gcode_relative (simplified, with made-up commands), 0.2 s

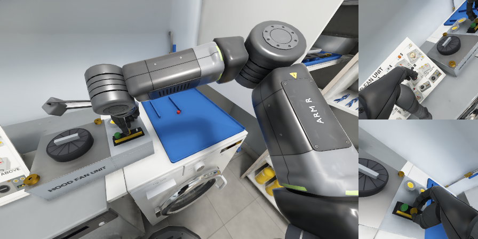R 468 34 137, 0 0 -100, 100 1 0, 16, tips 15 31 124, 24 61 126, 6 62 125, -10 40 66, -21 39 59. L 331 422 204, 0 0 -100, -100 9 0, 96, tips 15 12 123, 21 -106 124, 4 -106 125, -13 -107 122, -28 -104 102. Base. Head -20 35. Camera 141 -27 445, 69 -28 -67, -34 -94 5

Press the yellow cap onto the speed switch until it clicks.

T1 G91 G1 X0.6 Y0.0 Z2.3 A0.0 B0.0 C0.0 S7.2
T1 M100 (thumb) 0.0 1.4 0.1
T1 M100 (index) 0.3 -3.4 0.1
T1 M100 (middle) 0.0 -3.2 0.6
